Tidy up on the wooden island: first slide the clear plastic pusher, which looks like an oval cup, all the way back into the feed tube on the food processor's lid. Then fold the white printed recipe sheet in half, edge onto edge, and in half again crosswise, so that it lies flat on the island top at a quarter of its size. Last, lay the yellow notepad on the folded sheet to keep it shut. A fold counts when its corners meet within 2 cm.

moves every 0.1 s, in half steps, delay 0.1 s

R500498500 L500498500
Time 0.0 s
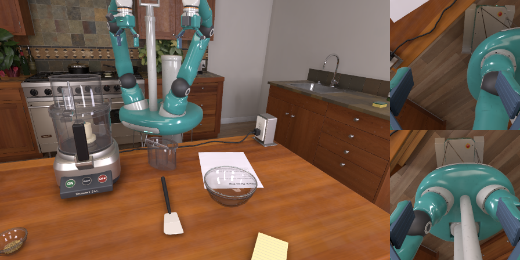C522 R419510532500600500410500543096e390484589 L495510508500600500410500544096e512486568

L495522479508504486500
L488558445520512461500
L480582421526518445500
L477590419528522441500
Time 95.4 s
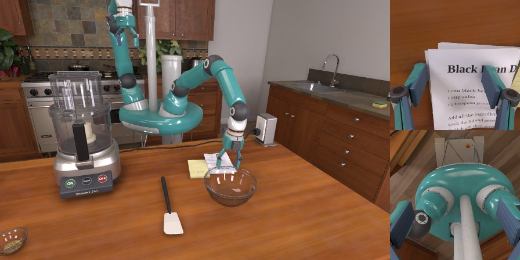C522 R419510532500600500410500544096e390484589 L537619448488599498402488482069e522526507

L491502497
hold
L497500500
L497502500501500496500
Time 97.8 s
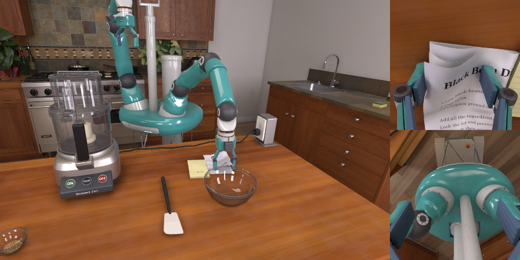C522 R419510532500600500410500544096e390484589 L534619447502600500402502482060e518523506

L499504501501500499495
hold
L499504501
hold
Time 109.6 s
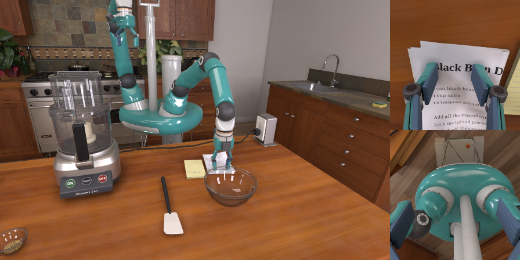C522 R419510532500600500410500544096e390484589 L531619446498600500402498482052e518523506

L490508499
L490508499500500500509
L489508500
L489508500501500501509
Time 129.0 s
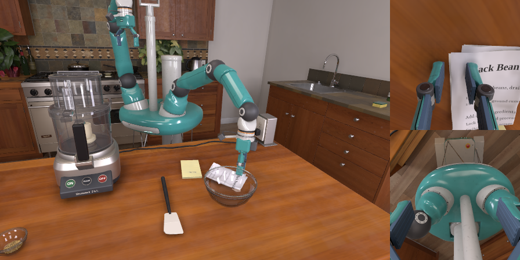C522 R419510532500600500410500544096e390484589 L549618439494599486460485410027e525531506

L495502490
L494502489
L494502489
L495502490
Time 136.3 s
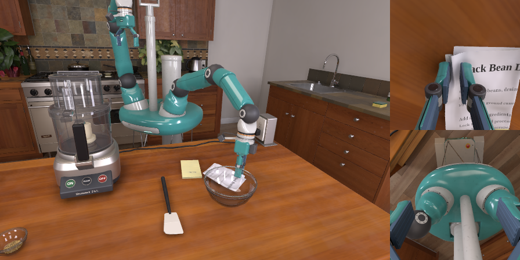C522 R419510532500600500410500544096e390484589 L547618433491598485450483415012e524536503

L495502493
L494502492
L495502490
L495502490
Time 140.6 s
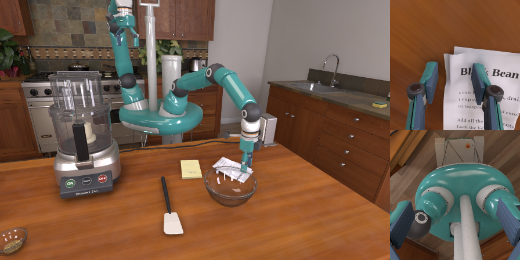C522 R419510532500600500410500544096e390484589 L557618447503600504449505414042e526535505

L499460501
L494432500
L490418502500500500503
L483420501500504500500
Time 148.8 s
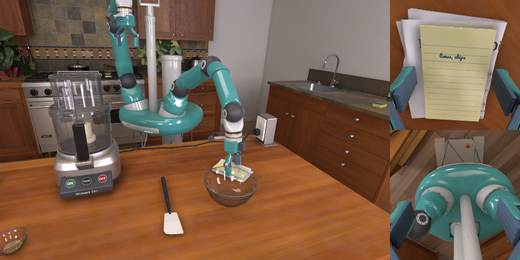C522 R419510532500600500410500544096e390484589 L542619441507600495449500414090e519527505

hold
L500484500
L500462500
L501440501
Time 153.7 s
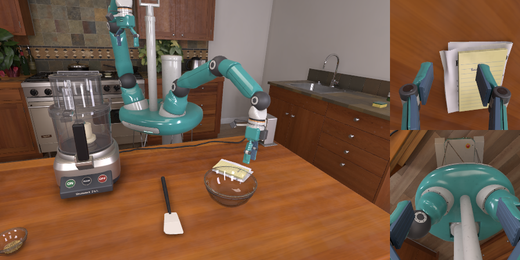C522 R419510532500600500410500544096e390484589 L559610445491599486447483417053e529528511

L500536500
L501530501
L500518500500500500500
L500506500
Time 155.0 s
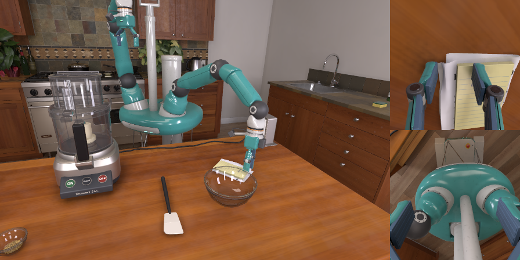C522 R419510532500600500410500544096e390484589 L558618445490598484450481416041e530531510

L496502496
L497502494497500503497
L497504494496500504500
hold
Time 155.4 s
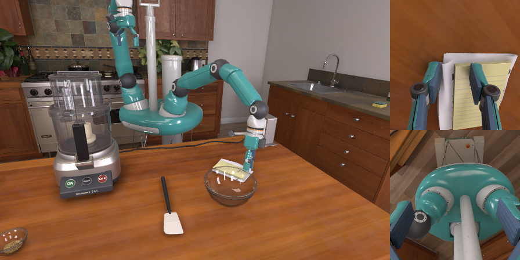C522 R419510532500600500410500544096e390484589 L558618444489598481450478416036e531530511

L497504497
hold
hold
L496504496499500501496
L497502494496500502493
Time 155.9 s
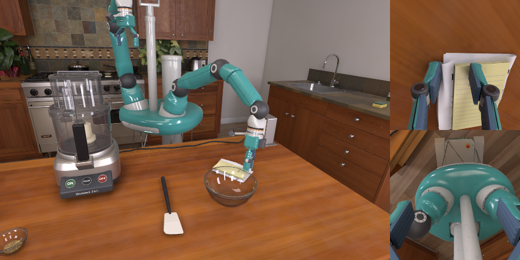C522 R419510532500600500410500544096e390484589 L558618444488597480451477416036e531530511

L497502494494502503500
L497504494
L497502497497500503500
hold
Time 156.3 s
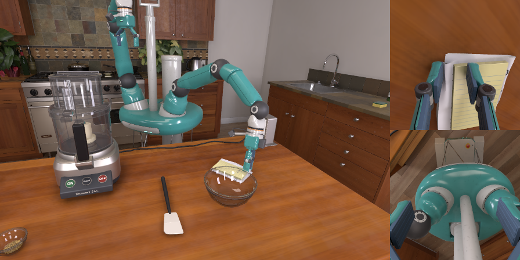C522 R419510532500600500410500544096e390484589 L557618443487597478450474417029e531530511

hold
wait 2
L499504499501500499500
L499504499506500497500
hold
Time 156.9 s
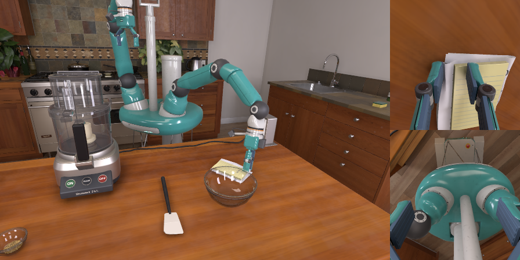C522 R419510532500600500410500544096e390484589 L557618443488597479450476417029e531531511

L499504499
hold
hold
L499504499501500499500
L499504499503500497496
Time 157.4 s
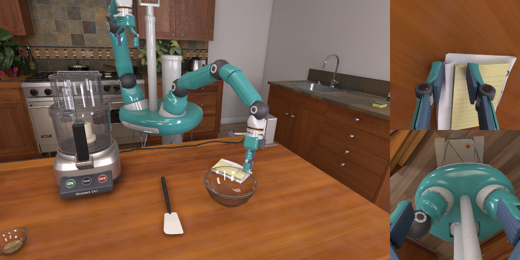C522 R419510532500600500410500544096e390484589 L557618443488597480450477416029e530531510

L497504497501500499500
L497504497499500501493
L499506499496500504500
L499506499
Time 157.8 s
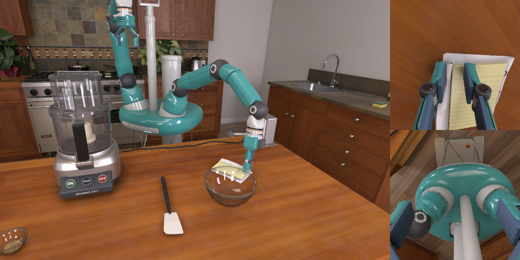C522 R419510532500600500410500544096e390484589 L557618442488597479451476416022e530531510

L499506499499500501500
hold
hold
L500498500501502499504
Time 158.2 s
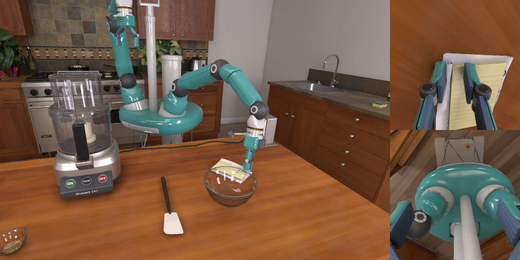C522 R419510532500600500410500544096e390484589 L557618442487597478451474417022e531531511

L500490503506502497526
L502486504511500494500
L503484506515500490540
L505486507518500489537
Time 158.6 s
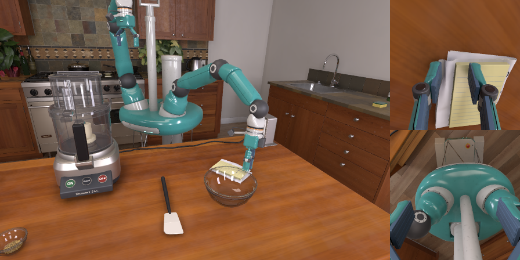C522 R419510532500600500410500544096e390484589 L557616443490598484450481416040e530530510

L505486507518500489500
hold
L501496501503500497500
hold
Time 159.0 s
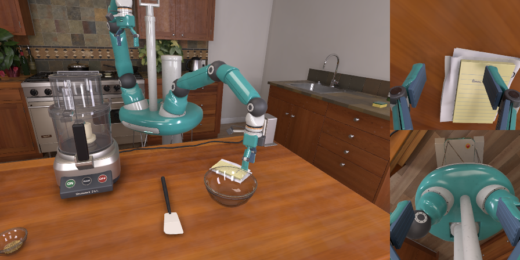C522 R419510532500600500410500544096e390484589 L558614444496600493449492414070e528532507

hold
L501470501500504500500
L503448506500510500505
L506450508501522499500
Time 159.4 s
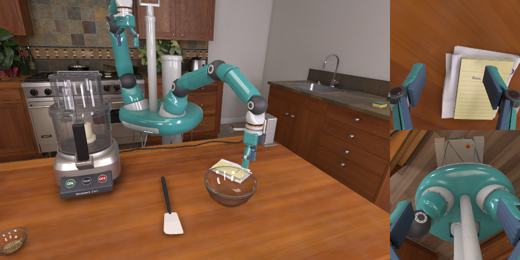C522 R419510532500600500410500544096e390484589 L558609444496600494446493416070e527529509

L508470512503532497509
L509478511503536497500
L509480514501536499504
L509478514501536499500
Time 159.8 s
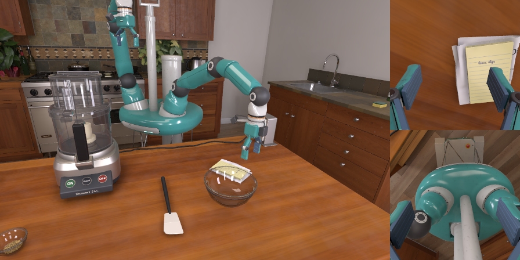C522 R419510532500600500410500544096e390484589 L560603447497600496426495433084e527527510

L509478514503536497504
L510478512503536497500
L510478512501536499504
L509478514501534499500
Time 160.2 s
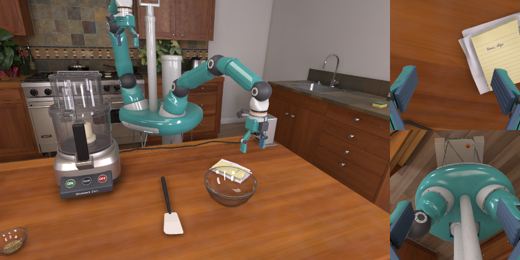C522 R419510532500600500410500544096e390484589 L562599449498600498410497456092e527525511

L509478514503534497504
L510480512503536497500
L509480511501534496500
L506486508500520497500
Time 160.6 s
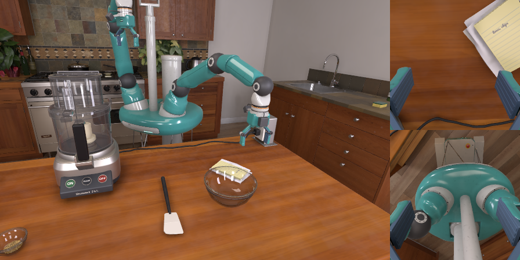C522 R419510532500600500410500544096e390484589 L564595452499600500402499478096e527524512

L502494504500506500500
hold
hold
hold
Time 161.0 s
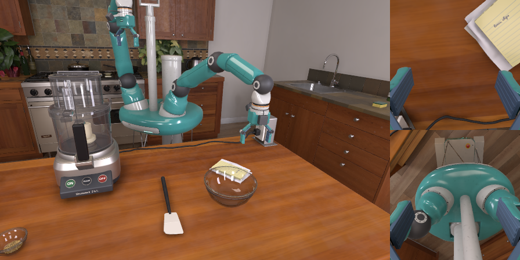C522 R419510532500600500410500544096e390484589 L564594453500600500401500484096e527523513

hold
hold
hold
hold
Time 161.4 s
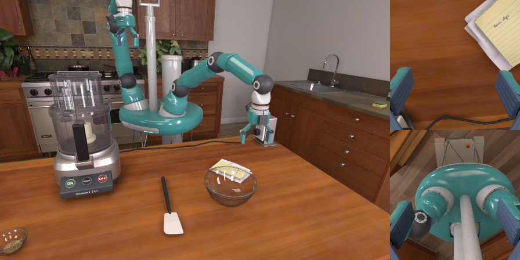C522 R419510532500600500410500544096e390484589 L564594453500600500401500484096e527523513

hold
hold
hold
hold
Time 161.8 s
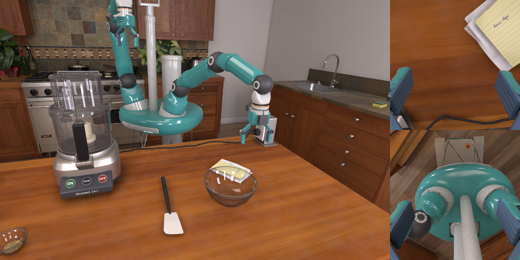C522 R419510532500600500410500544096e390484589 L564594453500600500401500484096e527523513

done
